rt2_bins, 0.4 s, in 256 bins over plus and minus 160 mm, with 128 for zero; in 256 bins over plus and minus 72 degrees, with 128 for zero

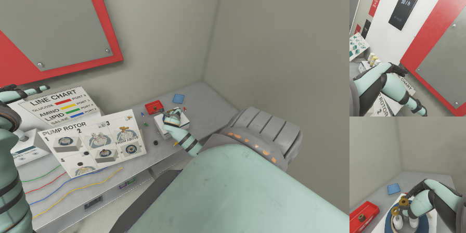R 396 -379 166, 76 -13 -64, -17 -99 0, 10, tips 13 24 104, 13 55 105, 6 38 53. L 507 46 523, 62 -75 -21, -76 -65 8, 81, tips 13 10 103, 18 -89 104, 3 -89 105. Base. Head -45 52. Camera 45 -55 725, 44 -44 -79, -71 -71 0

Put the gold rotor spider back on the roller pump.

0 129 129 121 128 128 129 255 128 128 128 128 128 128 128 128 128 128 128 128 128 128 128 0 128 128 128 128 128 128 128 128 128 128 128 128 128 128
